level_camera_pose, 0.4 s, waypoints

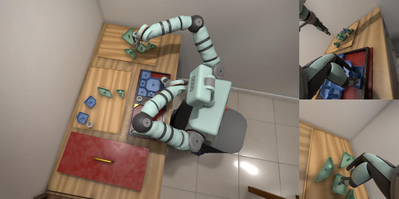R -61 851 674, 0 100 -1, -52 1 85, 13, tips 13 21 104, 13 57 106, 6 36 62. L 125 930 409, -1 100 1, 60 2 -80, 14, tips 12 -21 105, 12 -59 106, 5 -36 62. Base. Camera 978, 3 95 31, 100 -3 0
R485713419500600499448501585013t500500500i500500500m500500500 L531732352499600501560502420014t500500500i500500500m500500500 B500500500

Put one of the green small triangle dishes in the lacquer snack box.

R485713419500600500448500585013m500500499 L523725351499600501564501423014i500501500m500500501
